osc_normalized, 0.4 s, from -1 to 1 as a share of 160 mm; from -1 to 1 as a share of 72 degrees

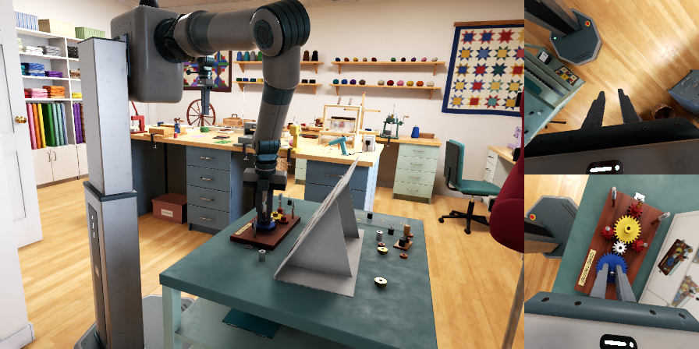R 213 -482 52, 11 9 -99, 65 -76 0, 17. L 440 279 339, 0 0 -100, 21 98 0, 31. Base. Camera -433 -1224 442, 63 74 -24, 77 -64 4

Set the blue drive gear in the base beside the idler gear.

[0.002, 0.006, -0.039, 0.000, 0.000, 0.000, 0.51, 0.000, 0.000, 0.000, 0.000, 0.000, 0.000, 0.52, 0.000, 0.000, 0.000]
